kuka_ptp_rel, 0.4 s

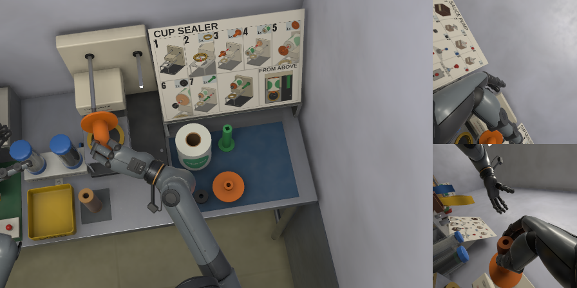R joints -16 15 2 132 83 -36 -80, 533 -165 1052, 83 34 -43, 19 56 81, 29, tips 16 25 123, 25 68 124, 6 72 124, -14 43 57. L joints 12 29 -31 125 2 -24 129, 562 8 1204, 28 -95 16, -96 -27 9, 96, tips 17 13 122, 29 -106 123, 6 -107 125, -18 -107 121. Torso joints 718. Base. Camera 15 -227 2228, 32 -16 -93, -44 -90 1

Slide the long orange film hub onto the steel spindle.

R: PTP_REL {A1 0.56, A2 -0.15, A3 -2.46, A4 0.55, A5 -3.40, A6 1.17, A7 -0.57}
R: GRIP(13.8)
L: PTP_REL {A1 0.04, A2 -0.07, A3 -0.05, A4 -0.02, A5 -0.06, A6 -0.06, A7 -0.01}
